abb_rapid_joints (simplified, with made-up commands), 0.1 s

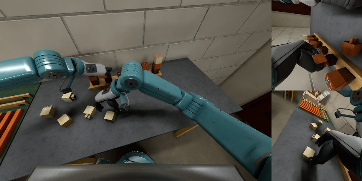R joints 63 4 -62 109 60 -83 13, 344 124 78, -17 4 -99, 21 98 0, 58, tips 15 10 124, 21 83 125, 4 84 125. L joints 93 62 -88 125 56 -42 -18, 533 177 130, 66 11 -74, -17 99 0, 34, tips 15 -21 124, 22 -70 125, 4 -71 125. Torso joints 252. Base. Camera 165 0 459, 61 0 -79, 0 -100 0
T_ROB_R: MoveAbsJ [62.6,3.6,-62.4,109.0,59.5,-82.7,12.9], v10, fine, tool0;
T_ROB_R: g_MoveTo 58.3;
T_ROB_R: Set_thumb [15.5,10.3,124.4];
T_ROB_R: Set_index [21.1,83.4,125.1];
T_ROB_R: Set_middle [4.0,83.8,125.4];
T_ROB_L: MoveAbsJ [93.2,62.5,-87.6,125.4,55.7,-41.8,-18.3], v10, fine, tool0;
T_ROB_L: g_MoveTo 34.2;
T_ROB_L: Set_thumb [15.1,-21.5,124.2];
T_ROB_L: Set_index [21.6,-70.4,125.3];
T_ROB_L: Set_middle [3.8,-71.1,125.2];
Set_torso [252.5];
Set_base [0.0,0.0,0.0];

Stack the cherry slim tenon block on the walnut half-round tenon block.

T_ROB_R: MoveAbsJ [62.6,3.7,-62.3,109.2,59.4,-82.6,12.9], v10, fine, tool0;
T_ROB_R: g_MoveTo 58.7;
T_ROB_R: Set_thumb [15.5,10.0,124.4];
T_ROB_R: Set_index [21.6,84.1,125.1];
T_ROB_R: Set_middle [4.0,83.7,125.4];
T_ROB_L: MoveAbsJ [88.3,58.2,-85.8,124.5,37.9,-44.9,-6.5], v200, fine, tool0;
T_ROB_L: g_MoveTo 19.8;
T_ROB_L: Set_thumb [17.2,-47.4,116.9];
T_ROB_L: Set_index [20.9,-53.8,121.0];
T_ROB_L: Set_middle [4.2,-62.5,123.0];
Set_base [0.0,0.1,0.0];
